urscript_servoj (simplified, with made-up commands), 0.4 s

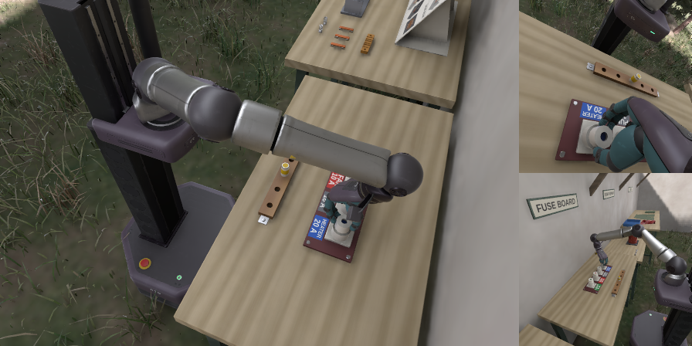R joints 34 66 54 55 -36 99 -149, 599 -117 71, 20 -9 -98, -90 38 -22, 32, tips 14 22 124, 24 70 126, 6 70 126, -10 40 66, -21 39 59. Torso joints 655. Base. Camera 583 -614 848, -22 57 -79, 93 37 0
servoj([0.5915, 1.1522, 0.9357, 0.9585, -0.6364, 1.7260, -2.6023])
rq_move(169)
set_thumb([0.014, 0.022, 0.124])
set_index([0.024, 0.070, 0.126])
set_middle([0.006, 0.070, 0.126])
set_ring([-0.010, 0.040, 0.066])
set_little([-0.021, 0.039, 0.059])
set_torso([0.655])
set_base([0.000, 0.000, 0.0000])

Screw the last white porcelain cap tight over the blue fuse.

servoj([0.7457, 1.0549, 0.8773, 1.1372, -0.3334, 1.2938, -1.7056])
rq_move(215)
set_thumb([0.018, 0.043, 0.118])
set_index([0.023, 0.059, 0.123])
set_middle([0.006, 0.058, 0.122])
set_ring([-0.010, 0.040, 0.061])
set_little([-0.020, 0.040, 0.055])
set_base([0.000, 0.000, 0.0001])
